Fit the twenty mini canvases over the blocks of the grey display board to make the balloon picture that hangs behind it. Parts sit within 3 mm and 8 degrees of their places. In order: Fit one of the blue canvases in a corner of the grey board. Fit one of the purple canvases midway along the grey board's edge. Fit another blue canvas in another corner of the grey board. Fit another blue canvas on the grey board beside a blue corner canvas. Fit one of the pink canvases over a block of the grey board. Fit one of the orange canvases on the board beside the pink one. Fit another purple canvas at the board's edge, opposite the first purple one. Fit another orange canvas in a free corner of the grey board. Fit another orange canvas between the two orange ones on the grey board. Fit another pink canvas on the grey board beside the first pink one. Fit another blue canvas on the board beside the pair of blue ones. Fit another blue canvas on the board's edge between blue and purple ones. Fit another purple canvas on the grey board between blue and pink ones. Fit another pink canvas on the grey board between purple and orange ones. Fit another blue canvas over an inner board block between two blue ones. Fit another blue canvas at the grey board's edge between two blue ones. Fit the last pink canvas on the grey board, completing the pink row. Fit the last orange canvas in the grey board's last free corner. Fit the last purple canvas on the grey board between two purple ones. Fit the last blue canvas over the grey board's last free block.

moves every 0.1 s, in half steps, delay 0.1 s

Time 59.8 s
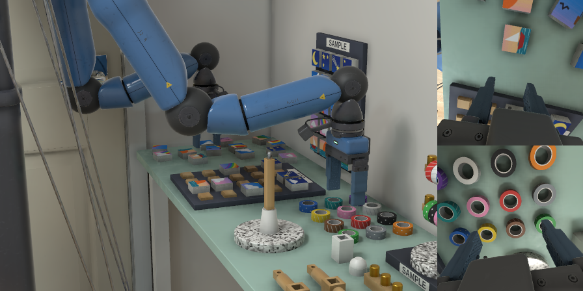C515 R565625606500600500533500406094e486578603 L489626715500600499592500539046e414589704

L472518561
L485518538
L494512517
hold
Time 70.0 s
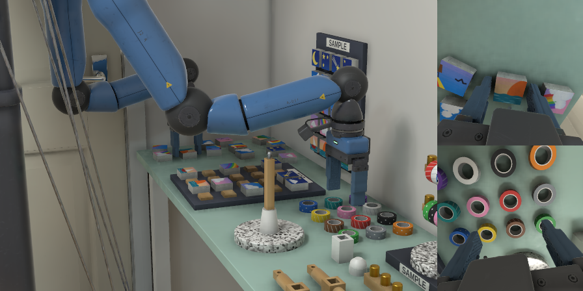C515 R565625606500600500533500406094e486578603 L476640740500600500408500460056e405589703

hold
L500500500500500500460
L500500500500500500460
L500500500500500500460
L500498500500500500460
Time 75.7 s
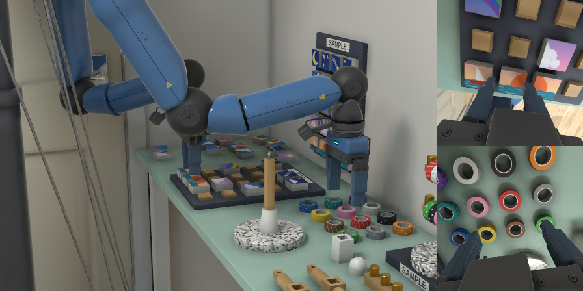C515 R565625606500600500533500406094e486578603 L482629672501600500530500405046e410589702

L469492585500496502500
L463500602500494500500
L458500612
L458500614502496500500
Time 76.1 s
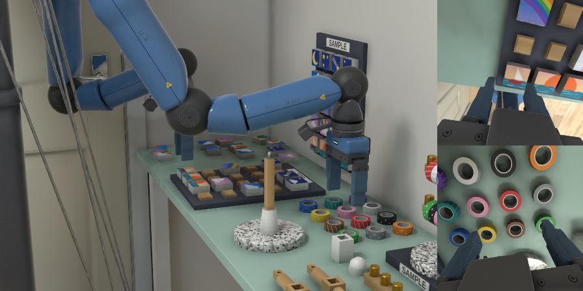C515 R565625606500600500533500406094e486578603 L476626689500600499533499406046e401589705

L458500614502494500500
L460502614502494500500
L460504612502496500500
L463510602502496500500
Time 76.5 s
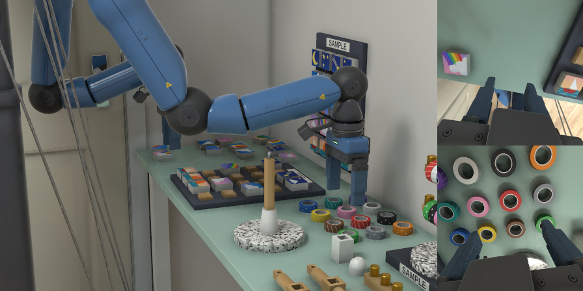C515 R565625606500600500533500406094e486578603 L467626713500600499537499407046e391588701

L468514589504496501500
L477518565504496501500
L487518538
L496510518
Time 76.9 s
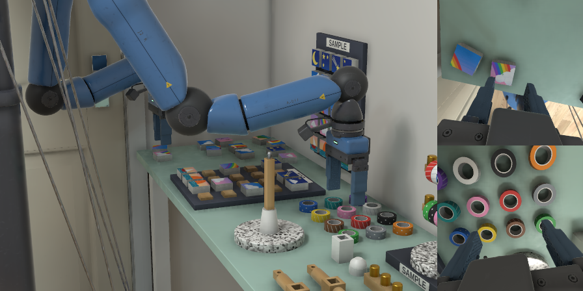C515 R565625606500600500533500406094e486578603 L459628732500600499539499408046e391587695

hold
hold
L500502500500500500508
L500516500
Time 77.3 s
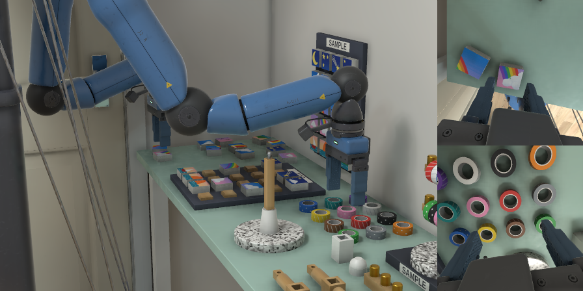C515 R565625606500600500533500406094e486578603 L459630734500600500539500408046e392587695

L500532500
L500540500
L500538500
L500528500
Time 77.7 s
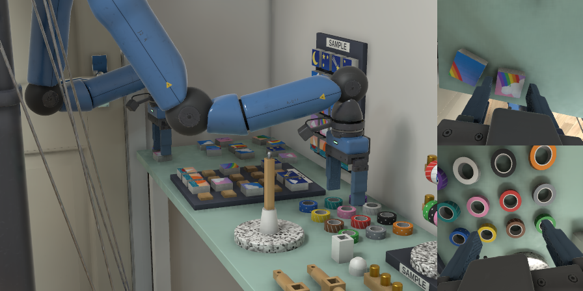C515 R565625606500600500533500406094e486578603 L459637734500600500539500408054e391587694

L500518500
hold
hold
hold
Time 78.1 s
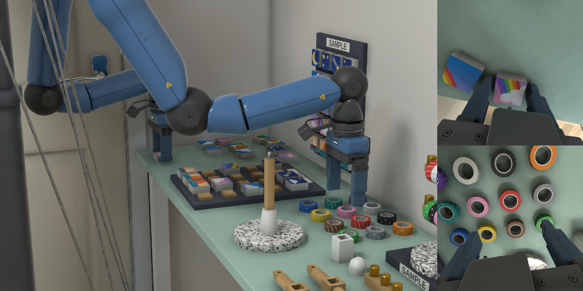C515 R565625606500600500533500406094e486578603 L459640734500600500539500408054e390587694

L500500500500500500460
L500500500500500500460
L500500500500500500460
hold
L500500500500500500460
L500500500500500500490
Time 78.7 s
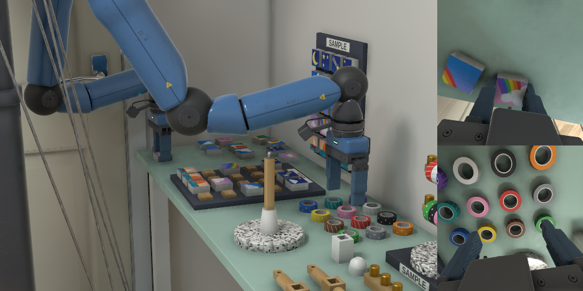C515 R565625606500600500533500406094e486578603 L459640734500600500539500408041e390587694

L500486500500500500490
L500464500500500498490
L503444495
L508432481
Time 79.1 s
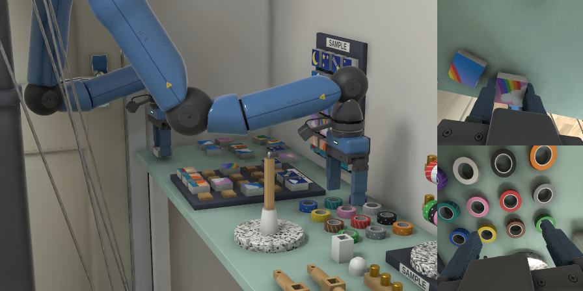C515 R565625606500600500533500406094e486578603 L459635734501600500540500408041e390587694

L523440462500502502500
L539466437500504502500
L552488415500504500500
L562498399498504500500
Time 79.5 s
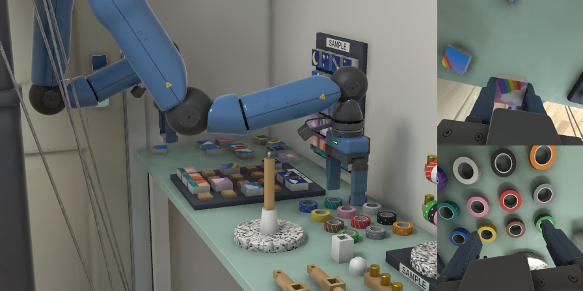C515 R565625606500600500533500406094e486578603 L466625724500600501538501407041e392588698

L565500392498506500500
L568500390498506500500
L568502390498504500500
L566502390498504500500
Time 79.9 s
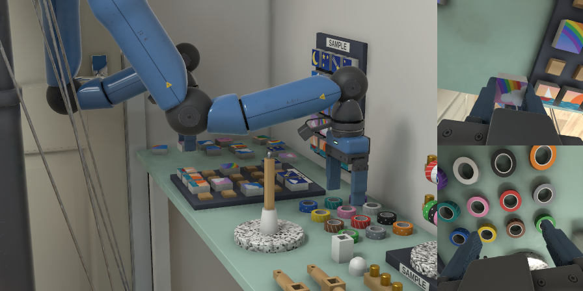C515 R565625606500600500533500406094e486578603 L480625701500600501534501406041e402589703

L563504395498506500500
L558510405
L546516424498502500500
L530518449498502500500
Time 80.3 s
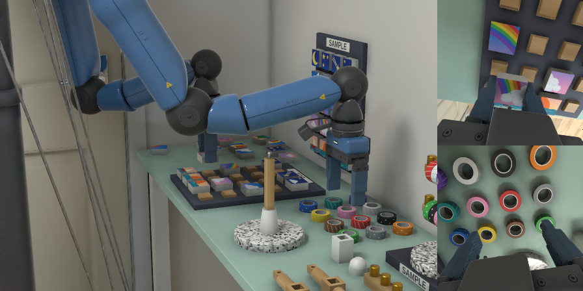C515 R565625606500600500533500406094e486578603 L493626679500600501531501405041e418588700

L518514473
L507508489
hold
hold
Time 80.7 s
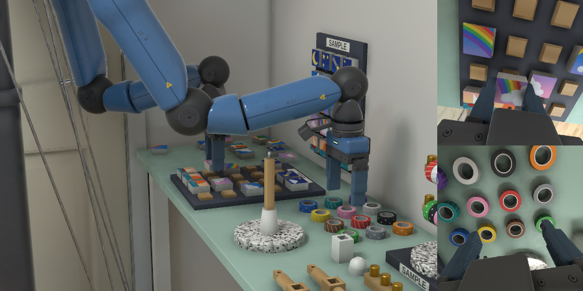C515 R565625606500600500533500406094e486578603 L496629674500600500531500405041e423587698

hold
L500512502500502500500
L499524504
L500526502
L500522500
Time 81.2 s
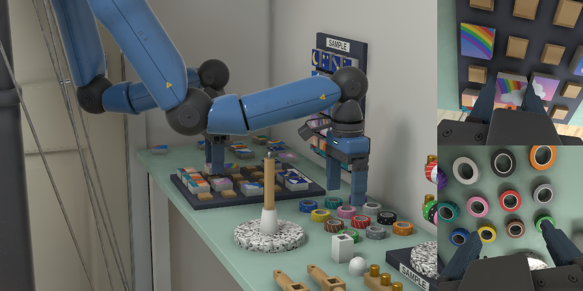C515 R565625606500600500533500406094e486578603 L496631674500600500530500405041e422588698

L500518500
L500514500
L500512500
L500512500
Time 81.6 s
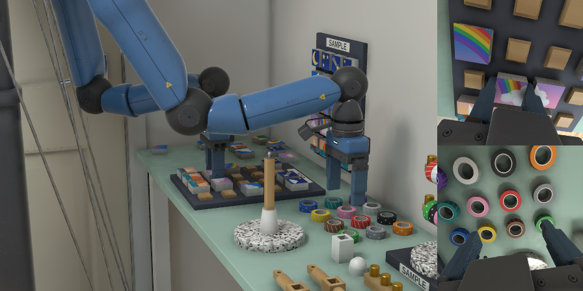C515 R565625606500600500533500406094e486578603 L496635674500600500530500405041e421588699

L500506500
hold
hold
L500500500
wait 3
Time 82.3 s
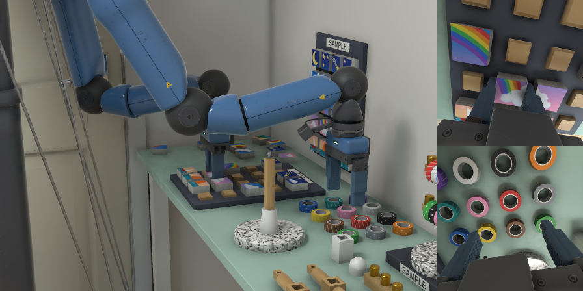C515 R565625606500600500533500406094e486578603 L496637674500600500530500405041e421588699

hold
hold
hold
hold
L500500500500500500510
L500500500500500500505
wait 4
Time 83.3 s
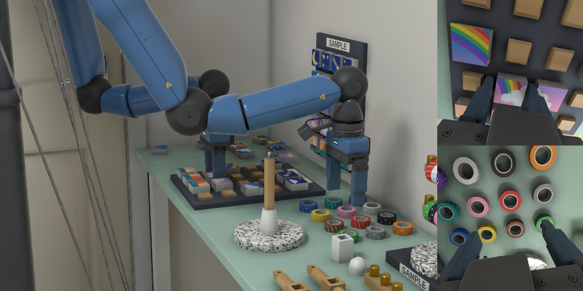C515 R565625606500600500533500406094e486578603 L496637674500600500530500405047e421588699

L500494500
L500472500
L501452504
L502450517
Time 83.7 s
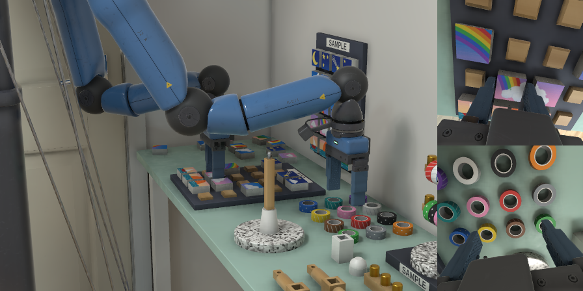C515 R565625606500600500533500406094e486578603 L497633674500600500530500405046e421588698

L507460534500498500500
L513478562
L516492586500496500500
L520498603
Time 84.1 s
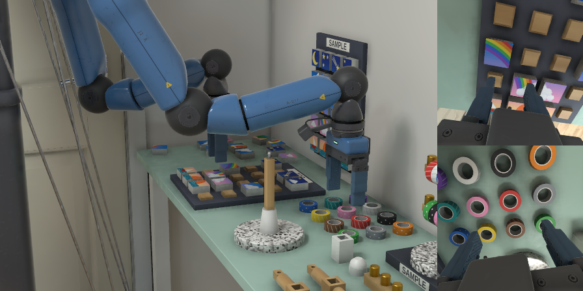C515 R565625606500600500533500406094e486578603 L498626685500600500531500405046e423587700

L522500612502496500500
L523500616502494500500
L523500618
L523500616500496498500
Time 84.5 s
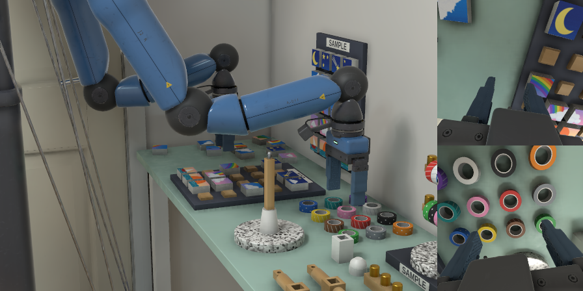C515 R565625606500600500533500406094e486578603 L503626709499600499535500406046e425587704

L523500616502494498500
L523500616502494500500
L524502614502496500500
L521508605502496500500
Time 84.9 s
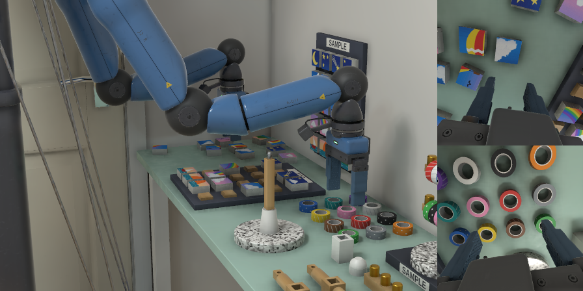C515 R565625606500600500533500406094e486578603 L508626735500600499538499408046e432585711

L519514590
L512518564500498498500
L508516537500498498500
L505508515
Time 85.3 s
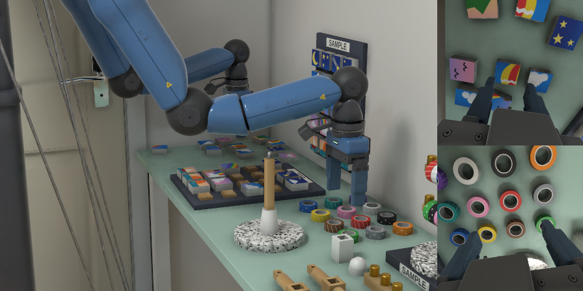C515 R565625607500600500533500406094e486578603 L511629752500600499540499408046e439582718

hold
hold
hold
hold
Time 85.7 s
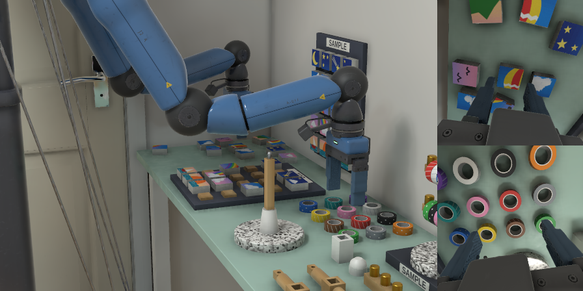C515 R565625606500600500533500406094e486578603 L511630753500600500540500408046e440581719

L500518500500500500505
L500534500
L498540500
L500538500
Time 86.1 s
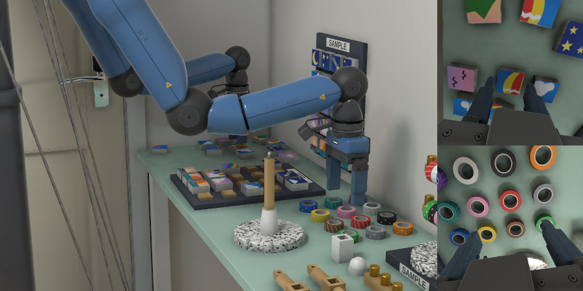C515 R565625606500600500533500406094e486578603 L511635753500600500540500408046e439581719

L500528500
L500516500
L500508500
hold
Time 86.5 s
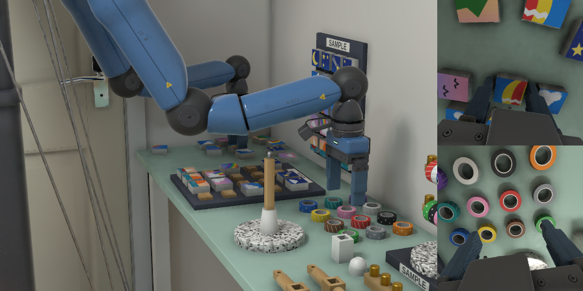C515 R565625606500600500533500406094e486578603 L511640753500600500540500408051e439582719

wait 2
L498500498500500500460
L498500500500500500460
L500500500500500500460
hold
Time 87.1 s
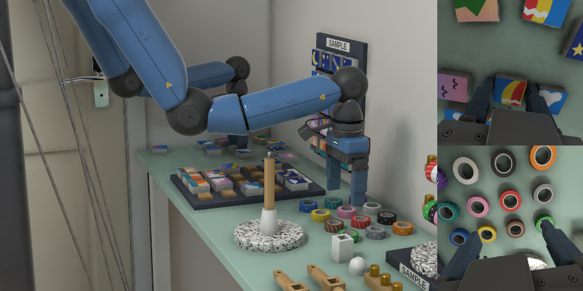C515 R565625606500600500533500406094e486578603 L511640753500600500540500408051e439582719

hold
L500498500500500500490
L500486500500500500490
L500464500500500500490
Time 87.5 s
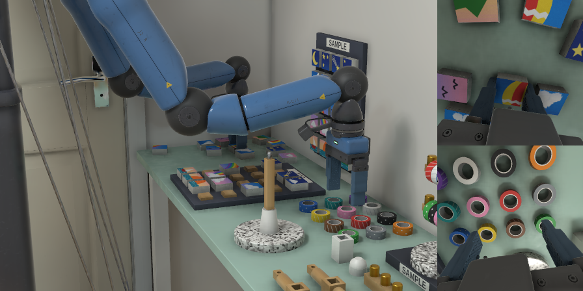C515 R565625606500600500533500406094e486578603 L511640753500600500540500408041e439582719

L502444492
L502432480
L506440456500502500500
L512466427
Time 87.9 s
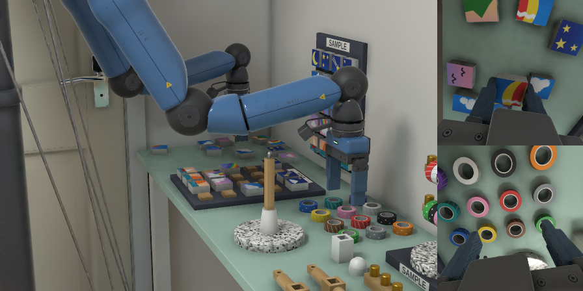C515 R565625606500600500533500406094e486578603 L512629751501600500540500408041e439582718

L519488400500504502500
L522496384500504502500
L522500376500504500500
L520500373498506500500
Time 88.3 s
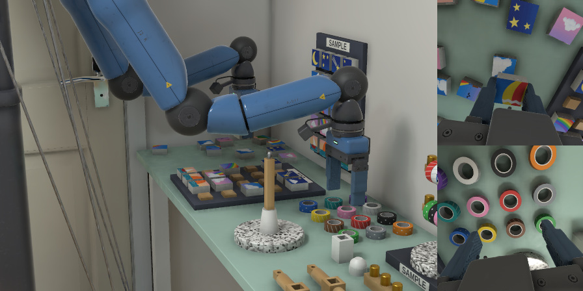C515 R565625606500600500533500406094e486578603 L516625731500600500538501407041e440582712

L522500376498506500500
L522500376
L522500374498504500500
L524498374498506500500
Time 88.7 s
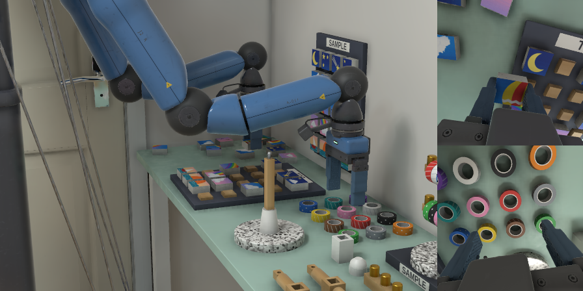C515 R565625606500600500533500406094e486578603 L521625703500600500535501406041e443582703

L523504380
L521510390500504500500
L515516415
L510518445498502498500
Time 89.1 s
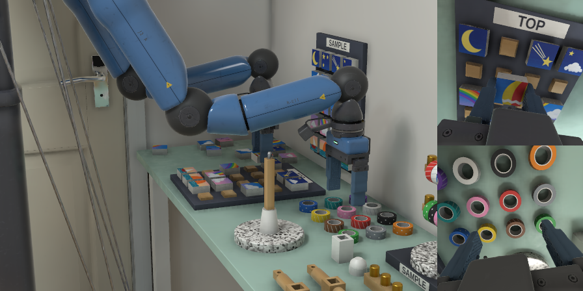C515 R565625606500600500533500406094e486578603 L526626677499600501531501405041e449578694

L504514472
L502504490
hold
hold
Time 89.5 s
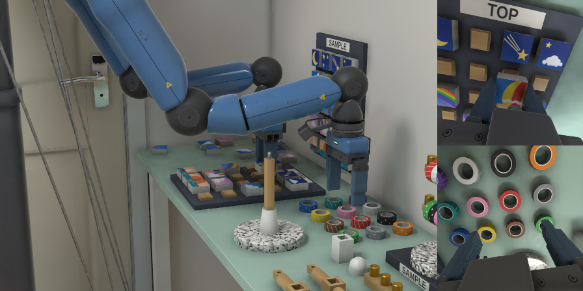C515 R565625606500600500533500406094e486578603 L527629669500600500530500405041e451577691

hold
L498512502
L498526502
L500528502
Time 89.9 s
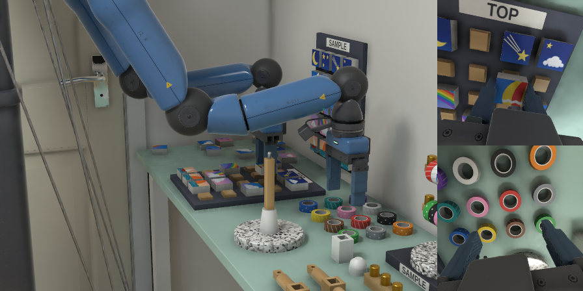C515 R565625606500600500533500406094e486578603 L527631669500600500530500405041e450577691

L500522502
L500518500
L498516500
L500512500
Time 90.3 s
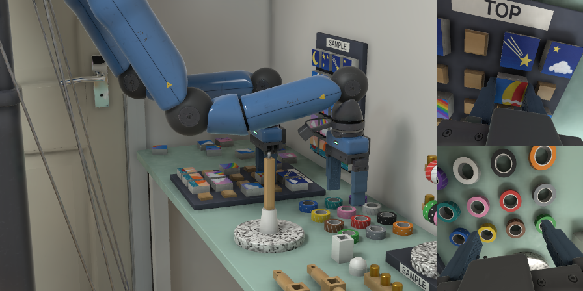C515 R565625606500600500533500406094e486578603 L527636669500600500530500405041e450577691

L500510500
hold
hold
hold
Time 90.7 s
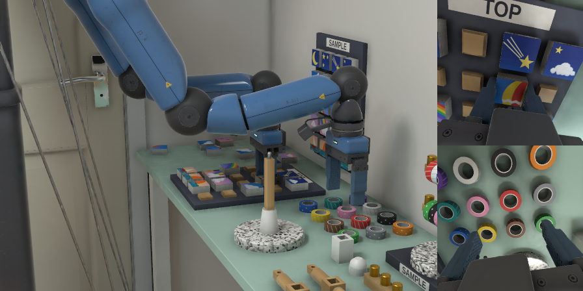C515 R565625606500600500533500406094e486578603 L527637669500600500530500405041e450577691

L500500500
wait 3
L500500500500500500510
L500500500500500500505
hold
hold
